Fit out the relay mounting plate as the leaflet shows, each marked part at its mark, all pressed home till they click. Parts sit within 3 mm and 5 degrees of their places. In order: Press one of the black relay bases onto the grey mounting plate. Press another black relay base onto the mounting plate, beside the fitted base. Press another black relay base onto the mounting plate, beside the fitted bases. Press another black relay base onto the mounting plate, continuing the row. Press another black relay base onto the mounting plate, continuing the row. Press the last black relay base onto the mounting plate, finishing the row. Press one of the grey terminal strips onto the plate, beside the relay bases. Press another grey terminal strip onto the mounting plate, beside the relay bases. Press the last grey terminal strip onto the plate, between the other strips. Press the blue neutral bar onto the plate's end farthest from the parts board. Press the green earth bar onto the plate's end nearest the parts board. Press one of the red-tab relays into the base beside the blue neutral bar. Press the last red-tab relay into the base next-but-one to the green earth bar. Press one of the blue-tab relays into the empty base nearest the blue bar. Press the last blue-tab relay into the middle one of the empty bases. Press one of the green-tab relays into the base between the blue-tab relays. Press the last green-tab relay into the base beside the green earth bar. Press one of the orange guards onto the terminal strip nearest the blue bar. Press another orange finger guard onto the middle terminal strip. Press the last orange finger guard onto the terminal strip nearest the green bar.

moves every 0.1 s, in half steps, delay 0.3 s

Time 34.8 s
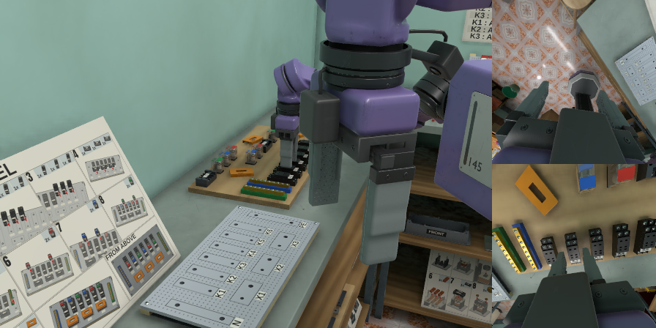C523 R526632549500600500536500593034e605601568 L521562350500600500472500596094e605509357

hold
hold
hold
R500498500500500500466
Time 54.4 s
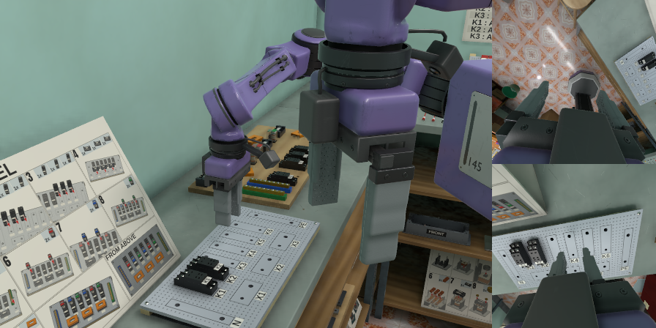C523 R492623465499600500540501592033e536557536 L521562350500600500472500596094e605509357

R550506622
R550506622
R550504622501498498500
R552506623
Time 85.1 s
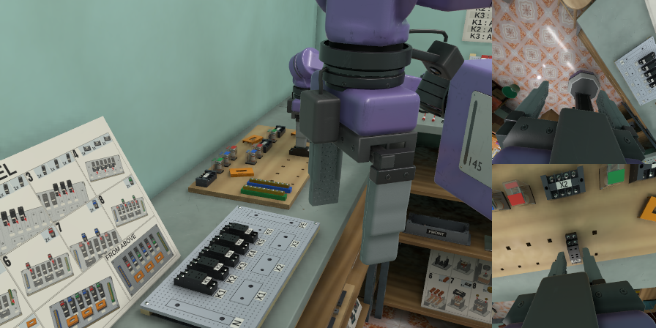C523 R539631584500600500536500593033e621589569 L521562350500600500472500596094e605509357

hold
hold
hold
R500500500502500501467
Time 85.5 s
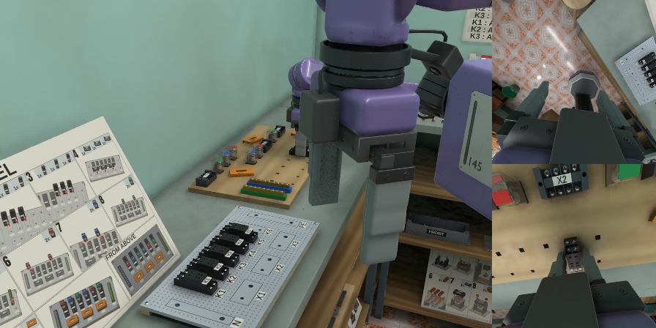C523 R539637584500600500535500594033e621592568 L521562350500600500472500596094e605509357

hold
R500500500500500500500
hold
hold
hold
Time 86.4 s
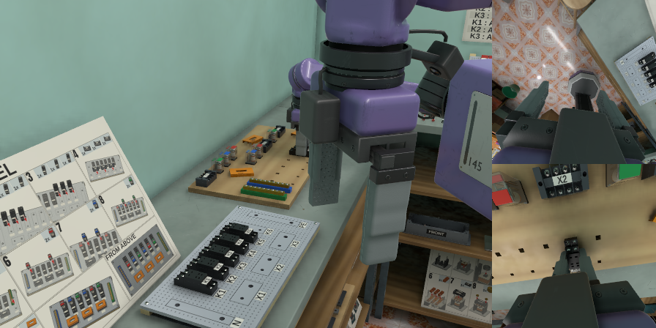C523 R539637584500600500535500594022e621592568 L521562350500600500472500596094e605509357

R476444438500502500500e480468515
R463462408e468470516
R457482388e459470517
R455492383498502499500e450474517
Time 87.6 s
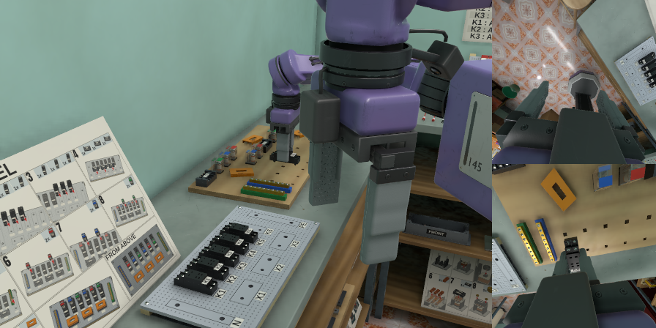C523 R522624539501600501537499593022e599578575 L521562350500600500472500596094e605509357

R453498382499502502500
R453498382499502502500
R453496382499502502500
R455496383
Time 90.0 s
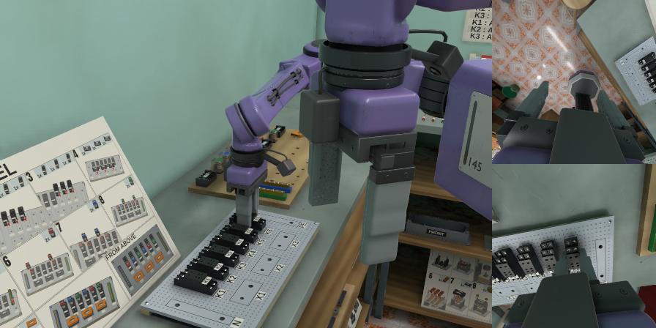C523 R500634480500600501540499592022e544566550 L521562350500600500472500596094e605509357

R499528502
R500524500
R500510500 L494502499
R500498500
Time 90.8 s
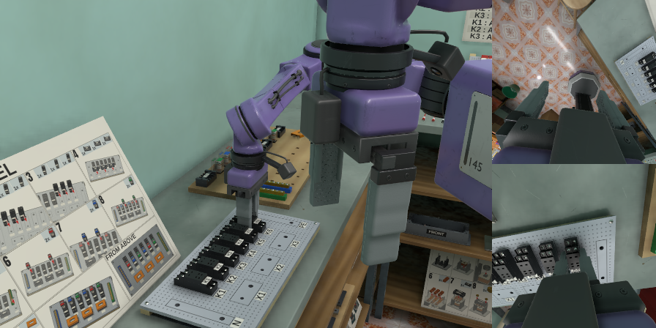C523 R500635480500600500540500591022e544566550 L521562350500600500472500596094e605509357

L500500500
R500494500500500500511
hold
hold
hold
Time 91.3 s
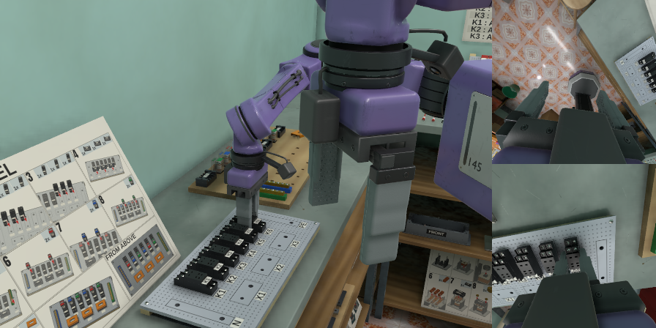C523 R500635480500600500540500591022e544566550 L521562350500600500472500596094e605509357

R500498500
R500480500
R498458504
R492440523
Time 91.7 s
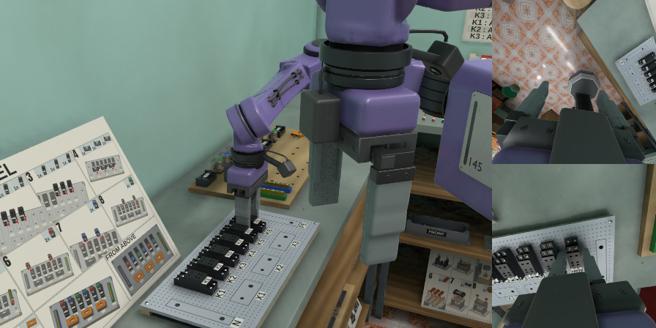C523 R500635480500600500540500591033e544566550 L521562350500600500472500596094e605509357

R481436546e522494523
R468452575500498500500
R458476597
R453494608501496498500
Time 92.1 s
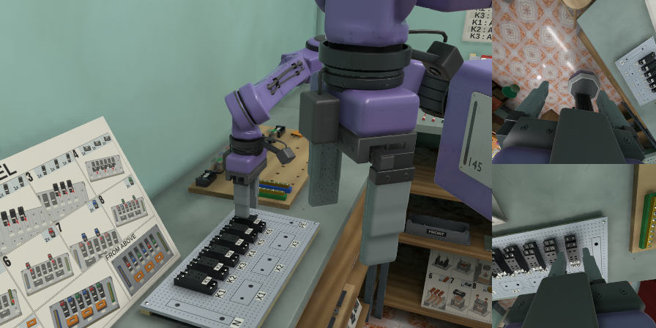C523 R499627482499600500540500591033e545564551 L521562350500600500472500596094e605509357

R453500613501496498538
R454502611
R454502611500498500500
R454502611502496501500
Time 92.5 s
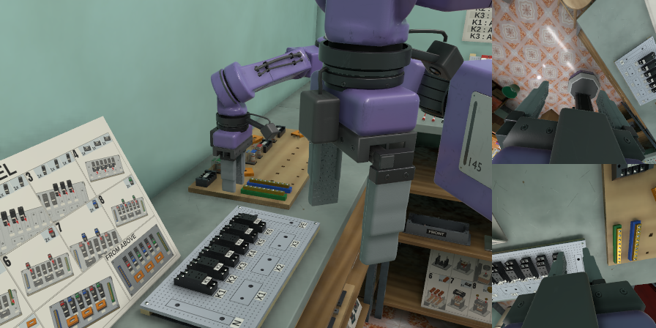C523 R491622499500600500539500592033e551564557 L521562350500600500472500596094e605509357

R452502610
R453506606502496501500e505510504
R457510599
R469518576
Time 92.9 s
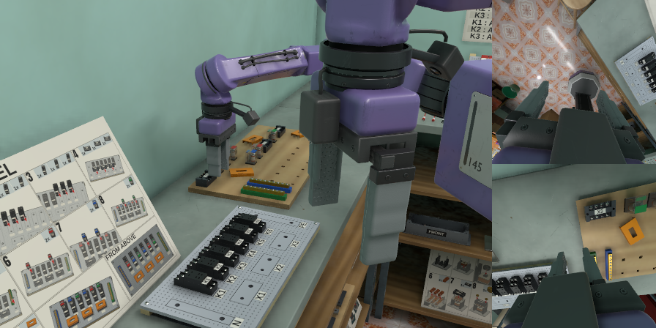C523 R483622520501600500537500593036e556565560 L521562350500600500472500596094e605509357

R478522552
R488518525
hold
hold
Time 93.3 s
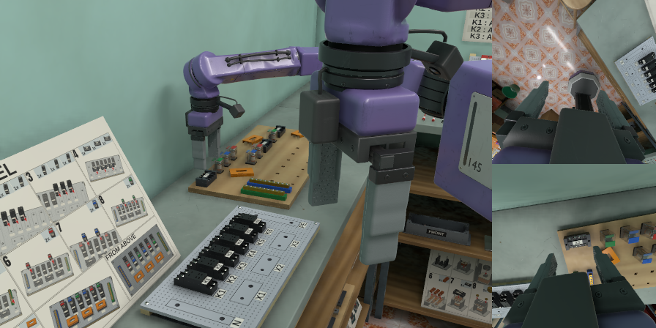C523 R476625536501600500535500594071e556567560 L521562350500600500472500596094e605509357

hold
hold
hold
R501514498
R503530499
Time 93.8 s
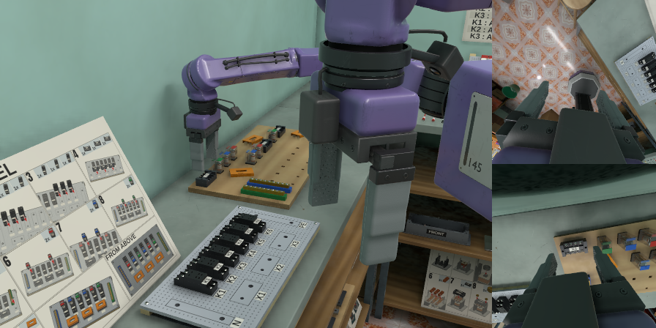C523 R475627538500600500535500594071e555567560 L521562350500600500472500596094e605509357

R503544499
R502548501
R502542501
R502532501
R500516500
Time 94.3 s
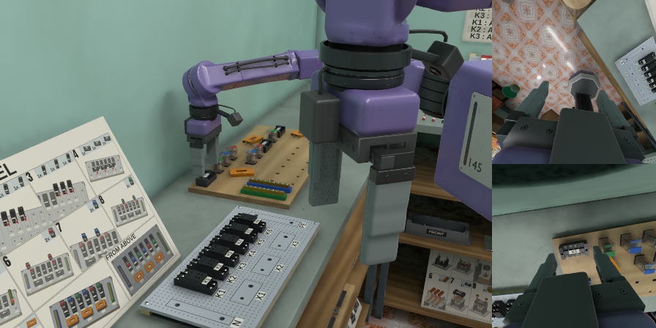C523 R475631538500600500535500594071e555568560 L521562350500600500472500596094e605509357

hold
hold
hold
R500500500499500502460
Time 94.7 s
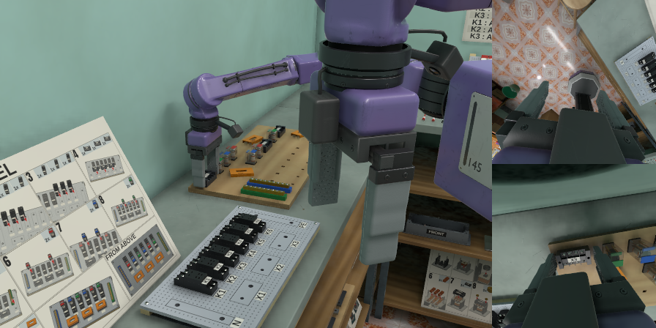C523 R475637538500600500535500594071e555569560 L521562350500600500472500596094e605509357

R500500500499500502460
R500500500500500500460
R501500498500500500490
R501500498500500500490
R500500500500500500490
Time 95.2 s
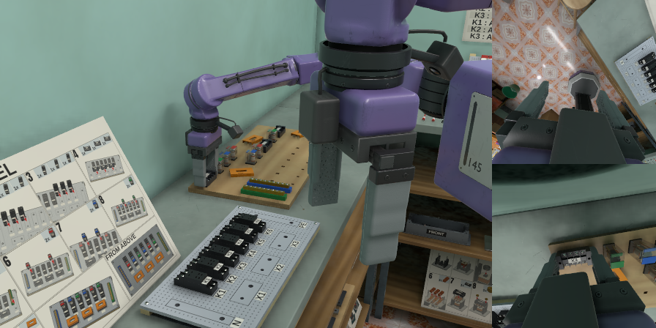C523 R475637538500600500535500594059e555569560 L521562350500600500472500596094e605509357

hold
hold
hold
hold
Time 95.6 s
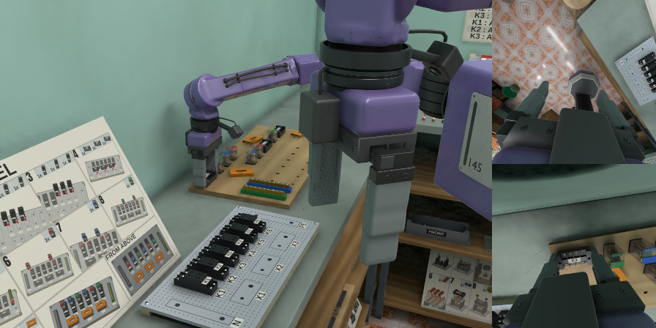C523 R475637538500600500535500594059e555569560 L521562350500600500472500596094e605509357

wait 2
R500486500
R500468500
R501440498
R505420494
R519418469
R536432440
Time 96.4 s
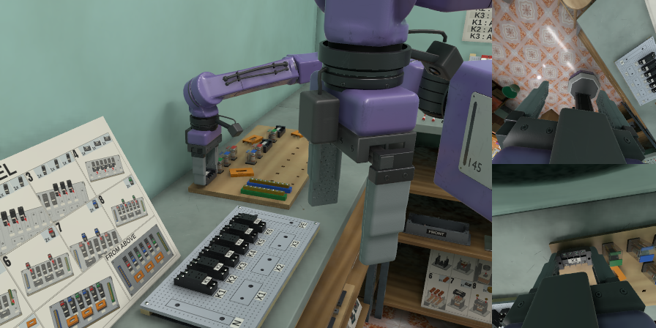C523 R475635538500600500535500594059e555569560 L521562350500600500472500596094e605509357

R552462410e513500510
R562486394499502497500
R565502387499504497500
R566506385
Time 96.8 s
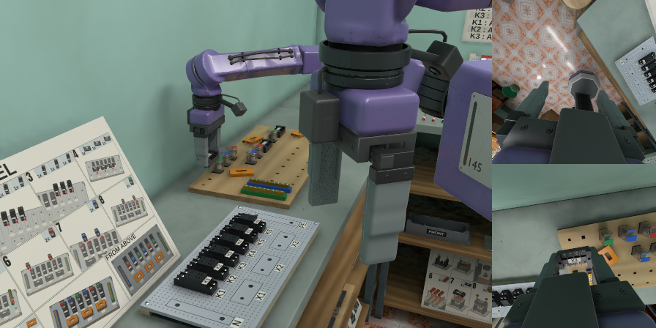C523 R478622534499600500535500594059e557566561 L521562350500600500472500596094e605509357

R566506385
R566508385498502499500
R566506385
R568508386498504499500e468496474
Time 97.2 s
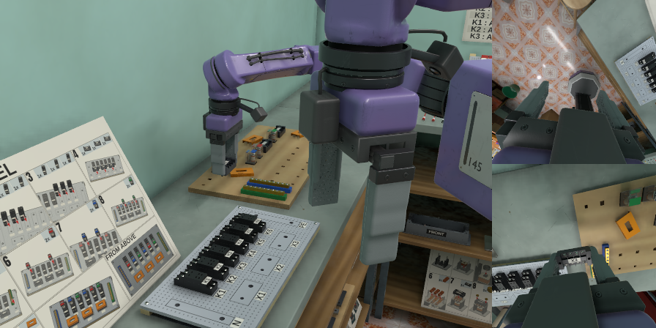C523 R489620514500600500537500593059e558566562 L521562350500600500472500596094e605509357

R568506386
R568508386
R564508389500502500500
R561512396500504500500
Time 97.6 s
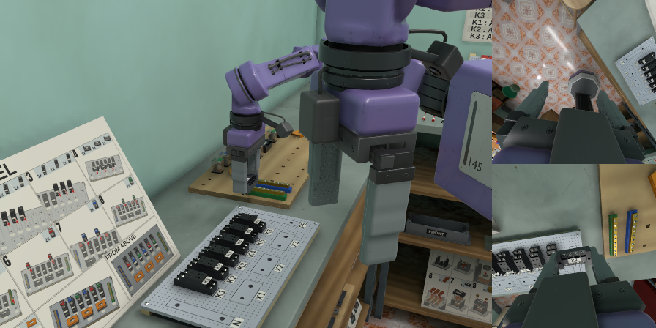C523 R501621494499600500538500592059e554564559 L521562350500600500472500596094e605509357

R548518419e460494453
R533522443e471506467
R518518471e484510482
R508508488498500499500e494502493
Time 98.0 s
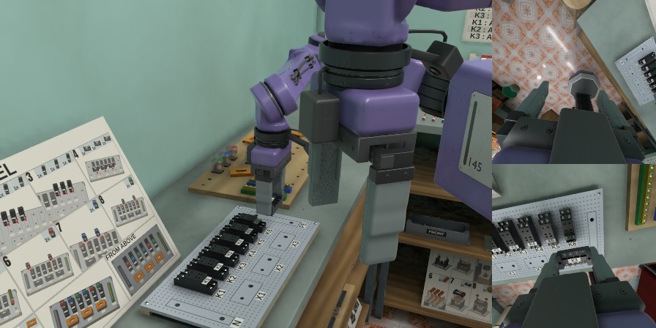C523 R513623474499600501540500592059e545561550 L521562350500600500472500596094e605509357

hold
hold
R500500500
R500502500
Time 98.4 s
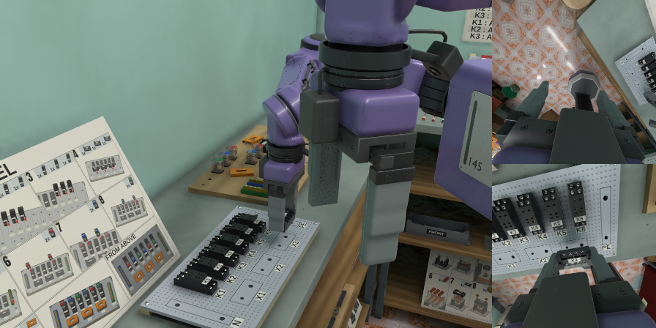C523 R517626466500600500541500591059e542562546 L521562350500600500472500596094e605509357

R500516500
R500530500
R502536501
R500534500
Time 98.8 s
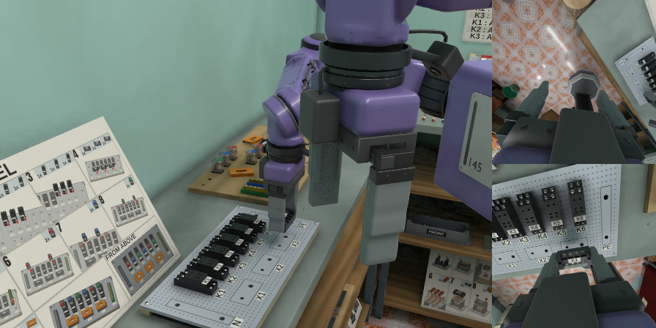C523 R517626466500600500541500591059e542562546 L521562350500600500472500596094e605509357

R500528500
R500524500
R502522501
R500522500
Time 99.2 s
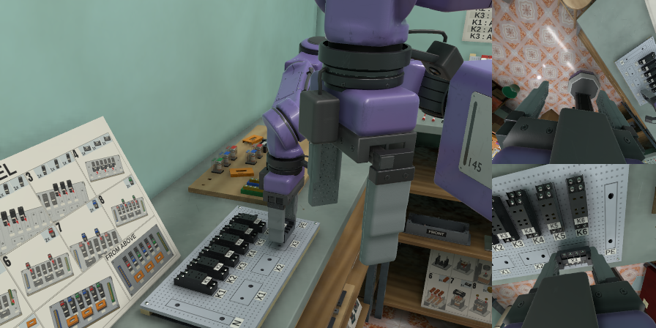C523 R517633466500600500541500591059e541564545 L521562350500600500472500596094e605509357

R500522500
R500526500
R500528500
R500524500
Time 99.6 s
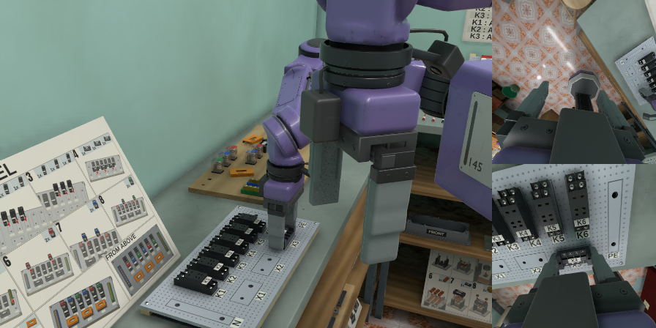C523 R517635466500600500541500591059e541565545 L521562350500600500472500596094e605509357

R500510500e500512500
R500498500
R500494500
hold
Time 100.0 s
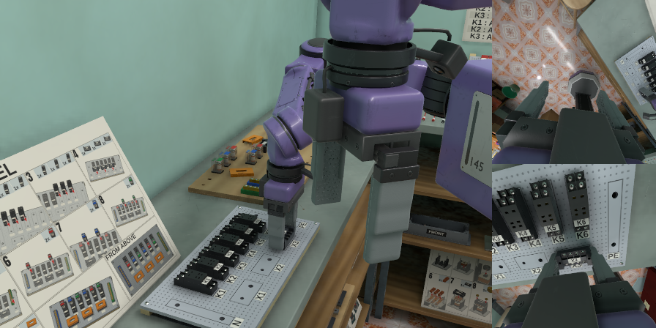C523 R517636466499600500541500591059e541565545 L522562350500600500472500596094e605509357

hold
hold
hold
R500494500500500500511
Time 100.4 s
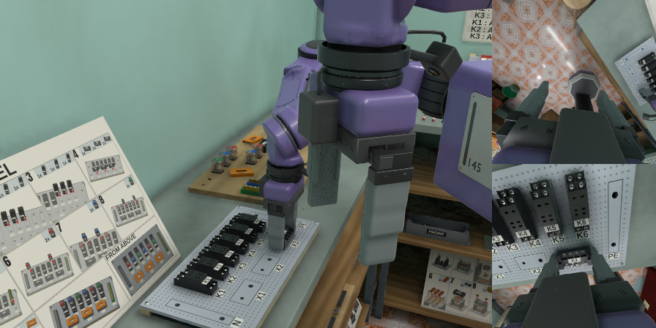C523 R517636466500600500541500591059e541566545 L521562350500600500472500596094e605509357

hold
hold
hold
R500498500
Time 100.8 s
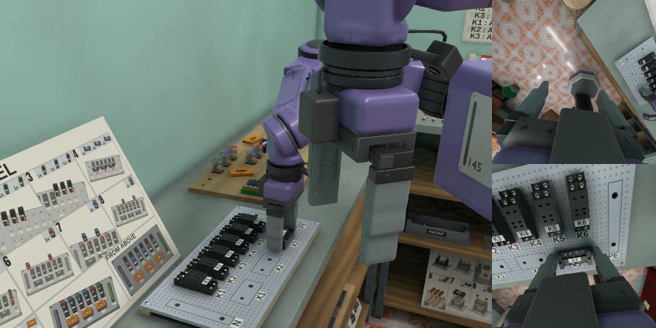C523 R517635466499600500541500591070e541565545 L521562350500600500472500596094e605509357

R500476500
R502452505
R503436532
R506436564
R505454599
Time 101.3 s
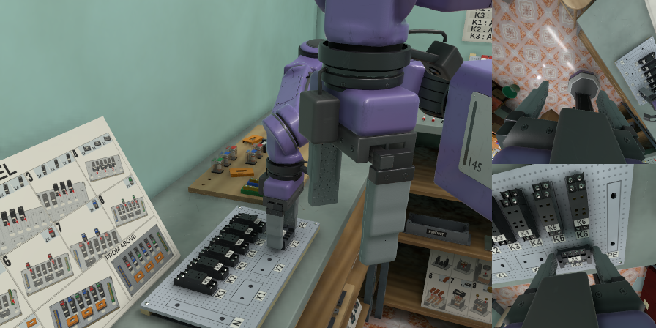C523 R517634466500600500541500591070e541565545 L521562350500600500472500596094e605509357

R508478622501498498500
R506496635
R508500636501498498500
R508502636
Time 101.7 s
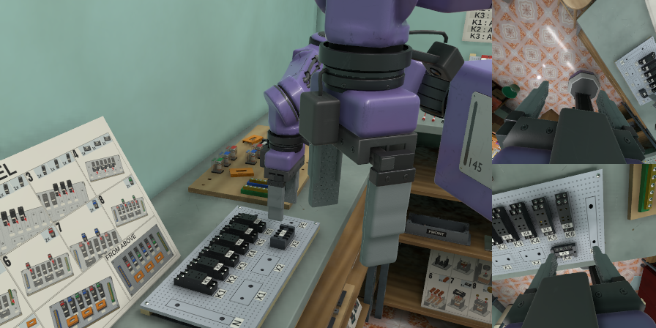C523 R517623476499600500541501591070e549562554 L521562350500600500472500596094e605509357

R508502636503498499500
R507502638e608538538
R507502638503498499500e600532526
R509502638e595528517
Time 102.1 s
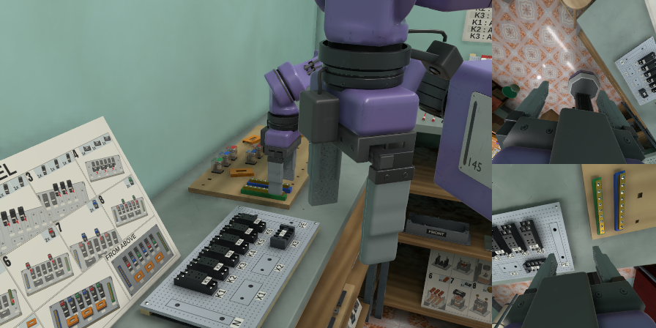C523 R519622500500600499540501592070e569568568 L521562350500600500472500596094e605509357

R507502638e587526511
R507502638
R507502638503498499500
R507502638
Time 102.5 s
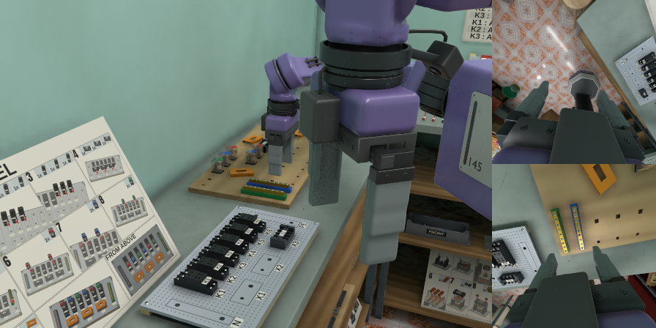C523 R520622525500600499538501592070e588575574 L521562350500600500472500596094e605509357

R507502638
R509502638
R509500638500498500500
R509500638e511518496
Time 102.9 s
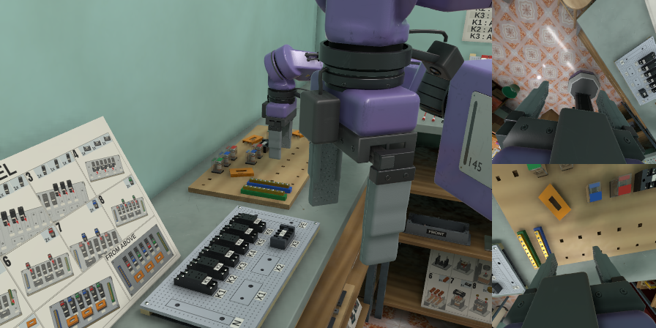C523 R521622550500600500538501593070e600579574 L521562350500600500472500596094e605509357

R507502638e499516497
R507502638e487514499
R507502638504498500500
R507500638
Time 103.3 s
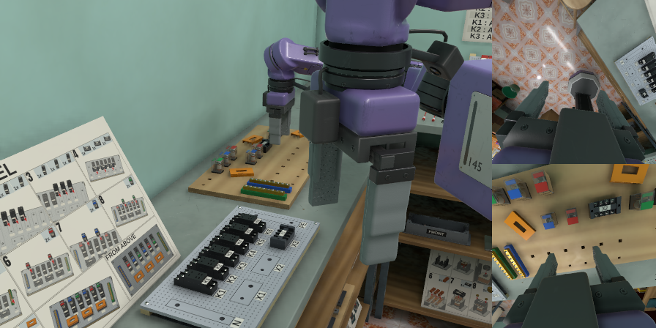C523 R522622575500600499537501593070e605582574 L521562350500600500472500596094e605509357

R507502638
R509504634502498501500
R509508625
R507516600
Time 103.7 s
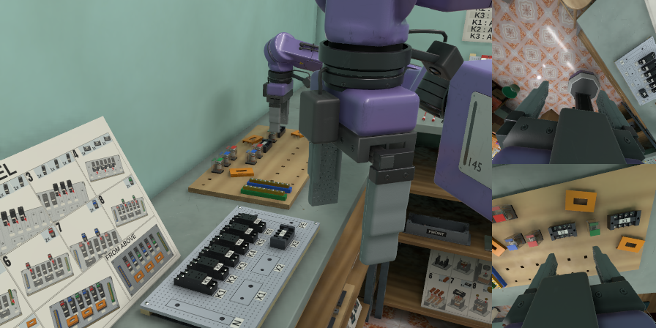C523 R523623599500600499536501593070e602583574 L521562350500600500472500596094e605509357

R503522570
R502518538
hold
hold
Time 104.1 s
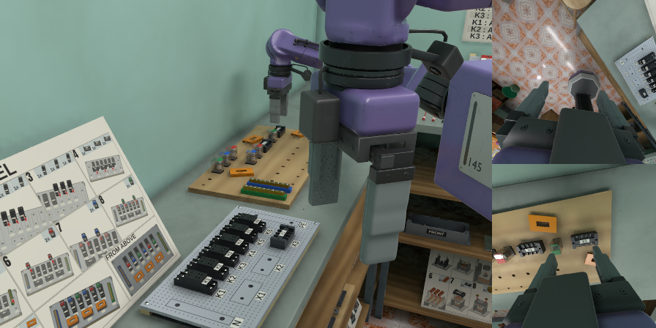C523 R525624622500600498535502594070e592580574 L521562350500600500472500596094e605509357

hold
hold
R500514500
R500528500
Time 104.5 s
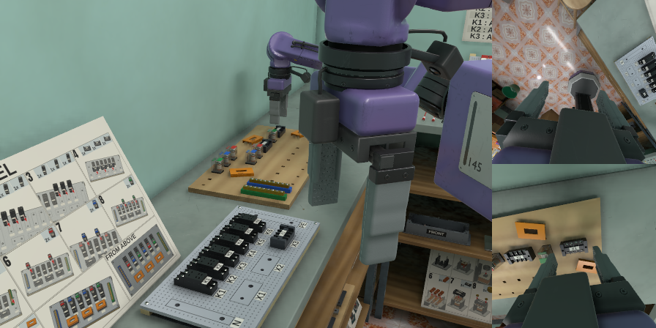C523 R525627626500600499535501594070e590580574 L521562350500600500472500596094e605509357

R500542500
R500546500
R500542500e501512498
R500530500e498510499
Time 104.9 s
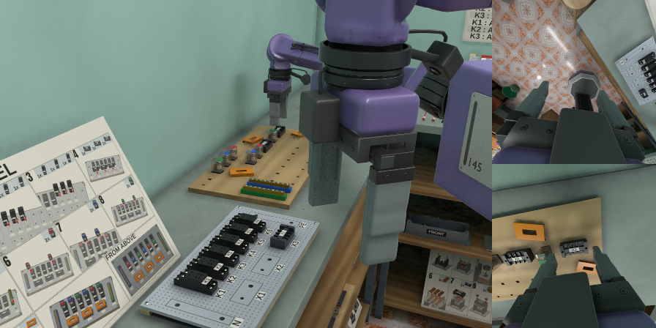C523 R525629626500600500535500594070e590580574 L521562350500600500472500596094e605509357

R500516500e501508498
hold
hold
hold
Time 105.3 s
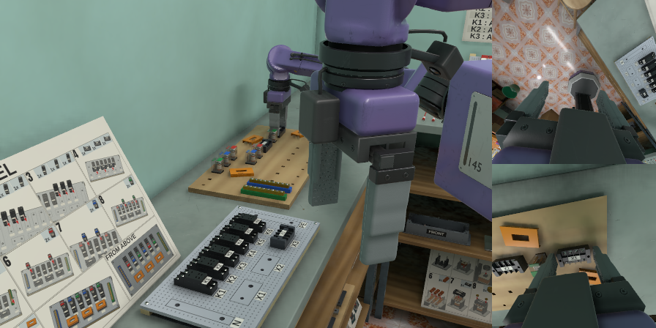C523 R525637626500600500535500594070e590582573 L521562350500600500472500596094e605509357

R500500500500500500460
R500500500500500500460
R500500500500500500460
R500500500500500500490
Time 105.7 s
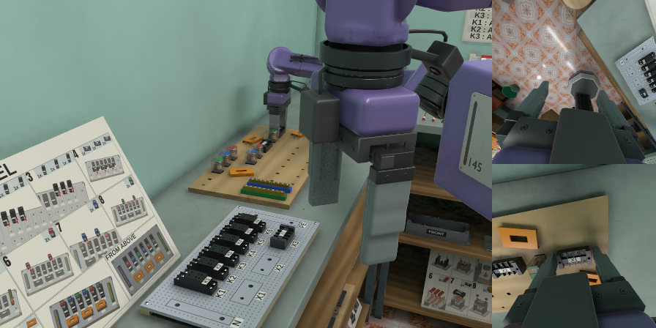C523 R525637626500600500535500594070e590582573 L521562350500600500472500596094e605509357

R500500500500500500490
R500500500500500500490
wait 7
R498500499
hold
hold
R500486500
R500468500
R500440500
R499420493
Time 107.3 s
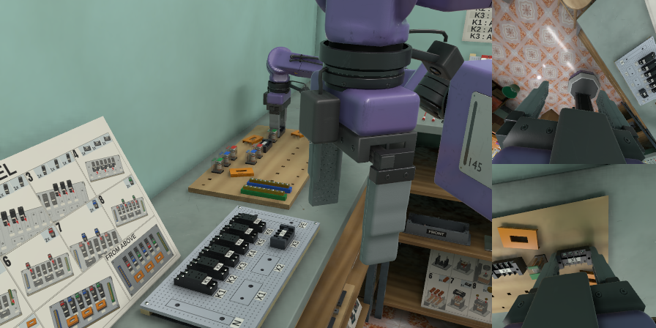C523 R525637626500600500535500594059e590582573 L521562350500600500472500596094e605509357

R497418463
R492432430501500498500
R487458399
R484482381
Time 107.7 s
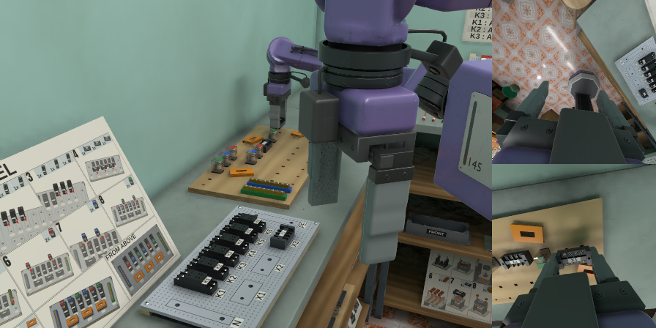C523 R525628626499600500535500594059e590580574 L521562350500600500472500596094e605509357

R484496372498502499500e536512499 L500500500
R485502370e527510499
R483502369
R484504367
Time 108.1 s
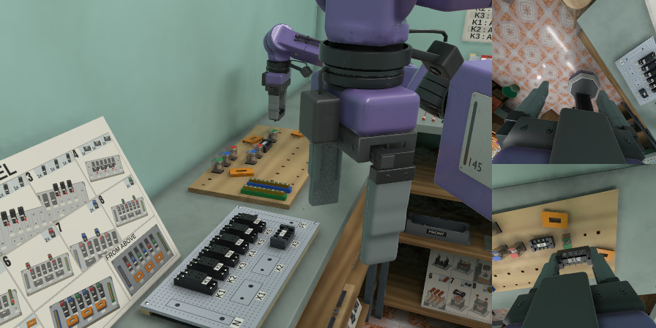C523 R522619611500600501535499594059e597581574 L521562350500600500472500596094e605509357

R484504367
R484504367496502498500
R483504369
R483504369
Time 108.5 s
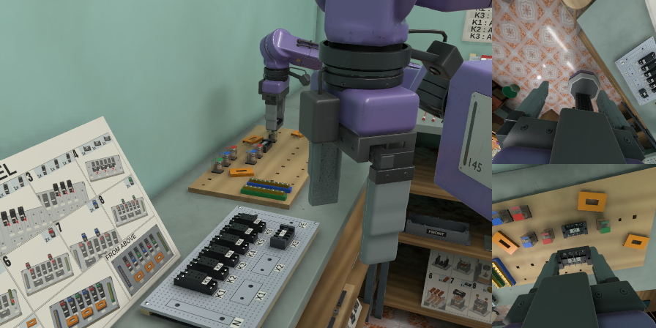C523 R519619587500600501536499593059e601582574 L521562350500600500472500596094e605509357

R484504367
R484504367
R484504367
R483504369498502499500
